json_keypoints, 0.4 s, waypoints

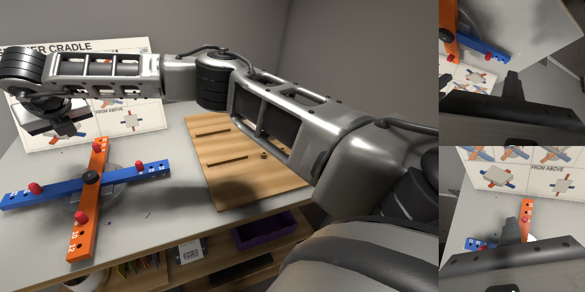R 633 -31 126, 58 -1 -82, -1 -100 1, 0. L 517 158 133, 58 0 -81, 0 100 0, 0. Base. Head -40 40. Camera 105 -55 405, 58 -49 -65, -65 -76 0
{"right": {"points": [563.9, -29.3, 223.9, 633.1, -20.7, 125.7, 632.9, -40.7, 125.9]}, "left": {"points": [447.6, 158.5, 230.2, 517.3, 168.0, 132.5, 517.2, 148.0, 132.5]}, "base": [0.0, 0.0, 0.000], "head": [-0.704, 0.701]}

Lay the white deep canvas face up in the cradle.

{"right": {"points": [562.6, -30.9, 223.9, 631.8, -21.8, 125.7, 631.6, -42.6, 125.9]}, "left": {"points": [447.5, 158.5, 230.1, 517.3, 168.0, 132.5, 517.2, 148.0, 132.5]}, "base": [-26.9, 2.9, -0.220], "head": [-0.701, 0.701]}
